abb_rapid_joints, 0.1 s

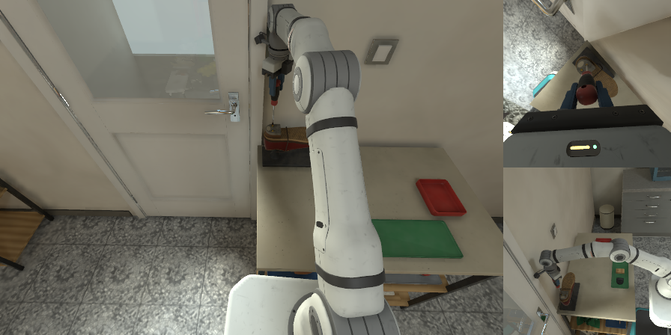R joints -11 49 51 -1 78 -43, 751 130 353, 3 -1 -100, 81 -59 3, 33. Torso joints 594. Base. Head 5 50. Camera 0 156 820, 63 5 -77, 8 -100 0
MoveAbsJ [-10.9,48.5,51.1,-0.8,78.5,-42.8], vmax, fine, tool0;
g_MoveTo 32.8;
Set_torso [593.9];
Set_base [0.0,0.0,0.0];
Set_head [4.6,50.4];

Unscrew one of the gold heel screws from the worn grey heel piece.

MoveAbsJ [-11.0,48.6,51.0,-0.6,78.8,-13.7], vmax, fine, tool0;
g_MoveTo 23.7;
Set_base [-0.3,0.0,0.0];
Set_head [4.7,50.3];
